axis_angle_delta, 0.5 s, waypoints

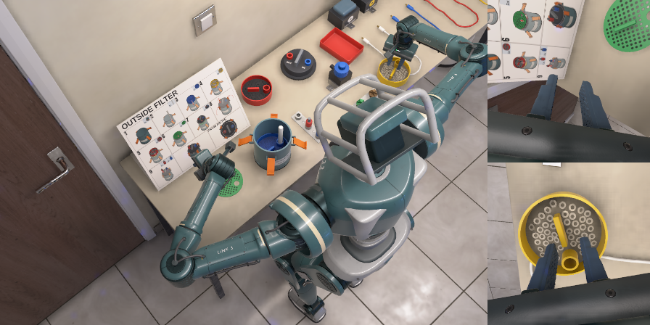R 354 -589 61, 0 1 -100, 95 32 0, 30. L 433 267 211, 54 6 -84, -84 2 -54, 30. Base. Camera -220 553 1655, 36 -25 -90, -65 -76 -5

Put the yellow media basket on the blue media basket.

right position: -0.8 0.6 -1.1; rotation: 0.04 -0.01 1.00 1.7
left position: 0.0 0.0 0.0; rotation: 0.09 0.67 0.73 0.2
base: 0.0 0.0 0.0
